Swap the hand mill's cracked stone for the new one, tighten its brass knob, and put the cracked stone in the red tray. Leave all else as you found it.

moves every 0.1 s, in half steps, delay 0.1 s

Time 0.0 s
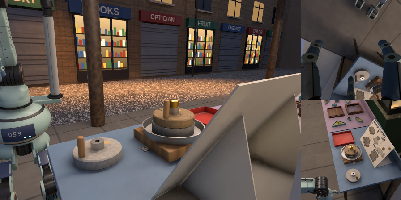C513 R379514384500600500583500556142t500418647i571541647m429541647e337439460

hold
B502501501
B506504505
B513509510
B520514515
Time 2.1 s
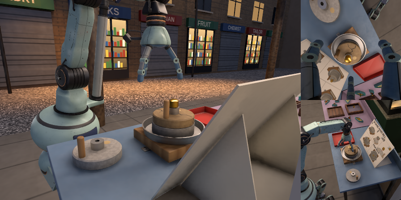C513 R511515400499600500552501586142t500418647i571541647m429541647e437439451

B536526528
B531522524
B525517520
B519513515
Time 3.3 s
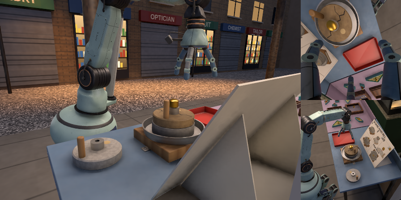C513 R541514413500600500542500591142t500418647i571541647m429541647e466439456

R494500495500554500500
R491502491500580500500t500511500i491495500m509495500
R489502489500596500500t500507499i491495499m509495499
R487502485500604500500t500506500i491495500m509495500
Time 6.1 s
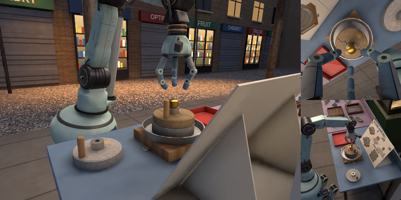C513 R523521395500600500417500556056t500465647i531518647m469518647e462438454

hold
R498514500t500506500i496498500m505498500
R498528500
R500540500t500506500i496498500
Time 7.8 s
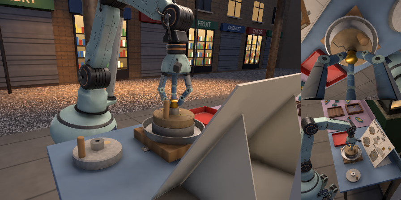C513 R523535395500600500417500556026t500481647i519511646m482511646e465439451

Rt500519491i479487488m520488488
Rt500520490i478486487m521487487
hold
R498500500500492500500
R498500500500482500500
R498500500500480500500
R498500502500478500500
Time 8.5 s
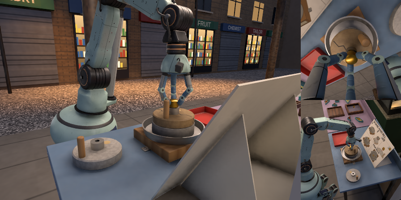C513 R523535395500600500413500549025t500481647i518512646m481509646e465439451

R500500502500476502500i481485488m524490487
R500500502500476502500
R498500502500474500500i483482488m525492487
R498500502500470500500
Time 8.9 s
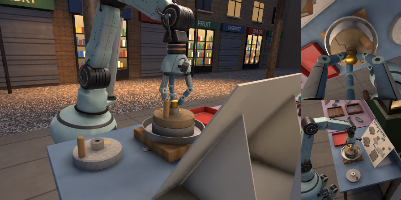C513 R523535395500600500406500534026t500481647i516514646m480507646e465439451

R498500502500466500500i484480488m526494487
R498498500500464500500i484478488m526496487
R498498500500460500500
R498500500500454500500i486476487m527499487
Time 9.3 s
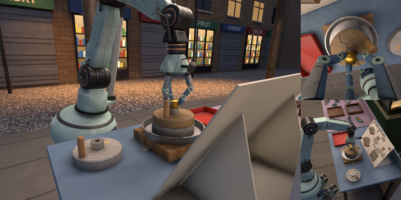C513 R523535395500600500400500510025t500481647i516515646m480505646e465439451

R498498500500442500500
R498498500500426500500i486475487m527500487
R500500498500408500500
R500498496498396500500i481479486m523496488
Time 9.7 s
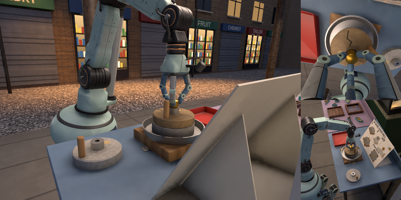C513 R523535396500600500407500463026t500481647i521511646m484510645e465439452

R502498494498390500500
R503498494500390500500t500519491i478483487m519493490
R505498494500390500500
R506500496500388500500
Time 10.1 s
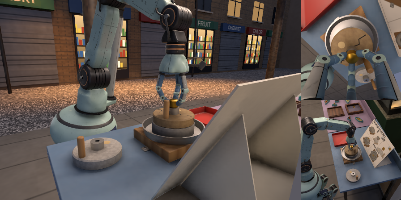C513 R522535396500600500463500407026t500481646i523510646m485511645e464439452

R506500496498388498500
R508498497500390498500
R508498499500390500500i477483486m519492489
R508500499498390500500
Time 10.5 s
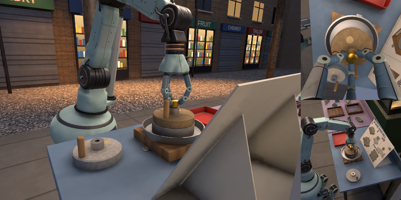C513 R522535395500600500543500410026t500481646i522511646m485511645e464439451

R508500501498386498500
R506498503500386500500
R506498503500390500500
R506500505500390500500
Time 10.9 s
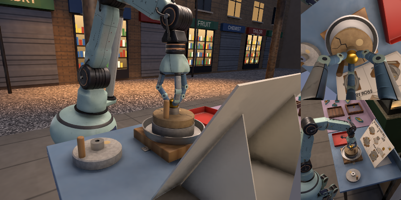C513 R522535394500600500596500472025t500481646i522511646m484510645e465439451

R504498506500388500500
R504498506500388500500
R503500508500390500500
R501500508500388500500
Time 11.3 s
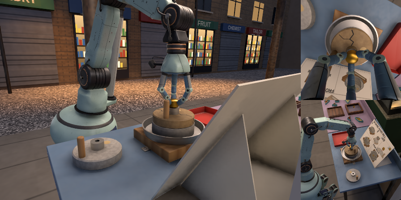C513 R523535394500600499586501551025t500481647i522511646m484510645e465439451

R498498506502388500500
R498498506502390500500
R497500506500388500500
R496498504500388500500
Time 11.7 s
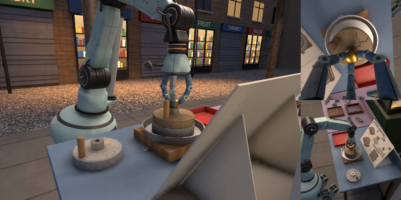C513 R524535395500600500519500598025t500481647i522511646m484510645e465440451

R496498504500390500500
R494500502500396500500
R494500502500434500500
Rt501519491i477483486m519493490
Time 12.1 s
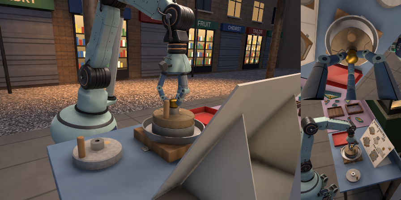C513 R524535395500600499446500584025t500481647i522511646m484510645e465439451

hold
hold
R494498498t500510496i488491494m510496496
R494496498502504500500t500500499i499500500m501500500
R496490498502532500500t500498500i502501500m498501500
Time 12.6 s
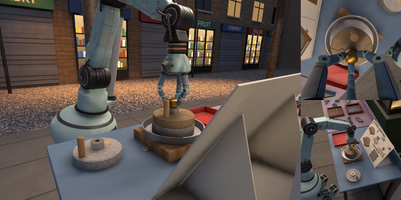C513 R524534395500600500443500582026t500480647i522511646m484510646e465439452

R496486498500566500500t500496500i504502500m497502500
R498488500500592500500m498501499
R500496502500606500500i501501500
R500500500500610500500t500498500i498499500
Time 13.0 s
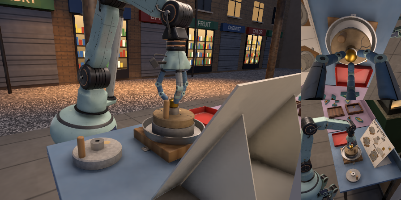C513 R523532395500600500493500600034t500476647i525513646m480512646e464439452

R500500500502612500500i498500500m498501500
R500500500502612500500m498501501
R500500500500612502500
R500500500500612502500
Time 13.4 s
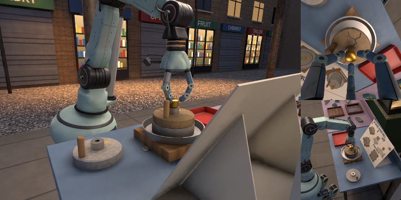C513 R523532395500600500570500572035t500474647i523512646m479513646e464439452

R500500500500612500500m499500500
R500500500500614500500
R500500500500614500500
R502500500500614498500
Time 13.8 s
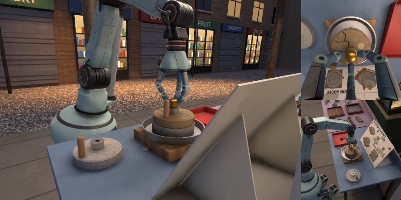C513 R523532395499600500600501496036t500474647i523513646m478513646e464439452

R500500500500614498500
R500500500502612500500
R500500500502612500500
R500500500500612500500
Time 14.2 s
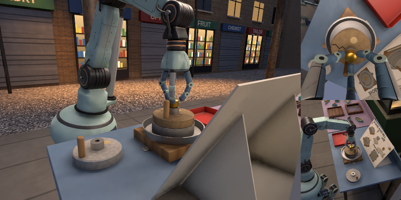C513 R523532395500600500563500422036t500474647i523513646m478513646e464439452

R500500500500614500500
R500500500500614500500
R500500500500612500500
R500500500500614500500
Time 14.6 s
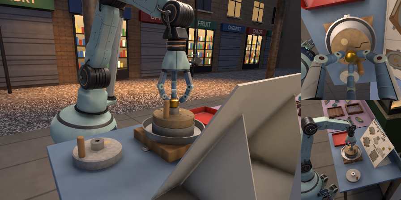C513 R523532395500600500482500402036t500474647i523513646m478513646e464439452

R500500500500610500500
R500500500500612500500
R500500500500612500500
R500500500500614500500
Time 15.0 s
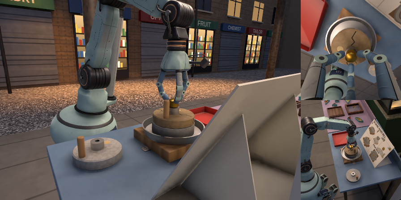C513 R523532395500600500415500447036t500474647i523513646m478513646e464439452

R500502500500612500500
R500508500500598500500
R500514500500582500500
R500512500500548500500
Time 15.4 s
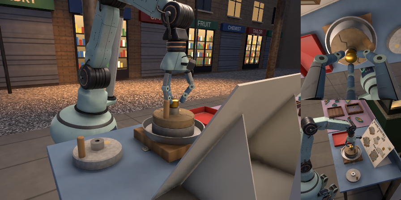C513 R523534395500600500402500522036t500474647i523513646m478513646e464439452

hold
hold
hold
Rt500506499i496498500m504498500
hold
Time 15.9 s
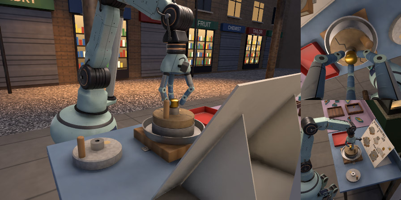C513 R523535395500600500406500535036t500474647i523513646m478513646e465439451

R500500500500498500500t500506500i496498500m504498500
R498500500500490500500t500499500i500501500m504497500
R498500500500454500500t500503498i496498498m504497498
R500500500500416500500t500509496i489494495m510494495
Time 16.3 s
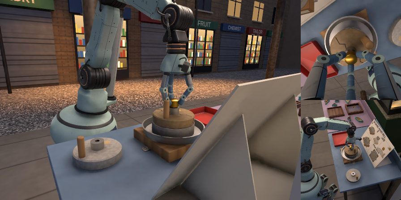C513 R523535395500600500404500528030t500477647i521512647m480511647e465439451

R500500500500398500500t500514494i485490492m515493492
R500498500500394500500t500511495i489491494m513495494
R500498500500392500500t500510496i490491495m512496495
R500498500500392500500t500511496i489490494m514495494
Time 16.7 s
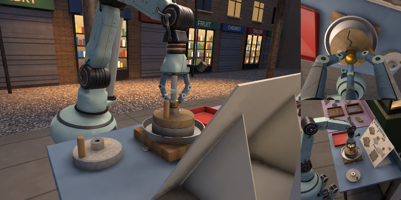C513 R523535395500600500411500455027t500479646i519512646m481510646e465439451

R500498500500392500500t500512495i487489493m515494493
R500498500500392498500i486488492m516494492
R500498500500390498500
R500498498500392500500
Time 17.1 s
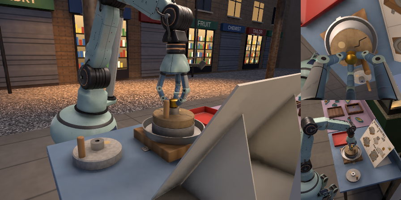C513 R523535395500600500472500404026t500480646i519512646m482510646e465439452

R502498500500392500500
R502498500500394500500
R502498500498394500500
R502498500498392500500
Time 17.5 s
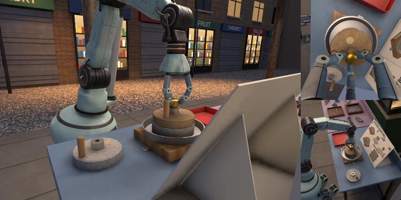C513 R523535395500600500550500414026t500479646i519511646m482510646e465439451

R502498500500392500500
R502498502500392500500
R502498502500392500500
R502498502500392500500t500513494i487488492
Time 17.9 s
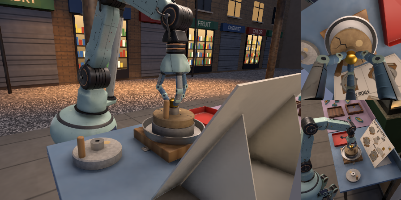C513 R523535395500600500597500478026t500479646i519511646m482510646e465439452

R502498502500392500500
R500498502500394500500
R500498502500394500500
R500498502500392500500
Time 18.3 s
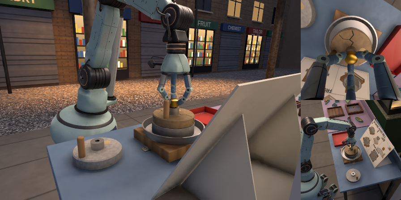C513 R523535395500600500584500555026t500479646i519511646m482510646e465439451

R500498502500392500500
R500496502500392500500
R500496502500392500500
R498496502500394498500
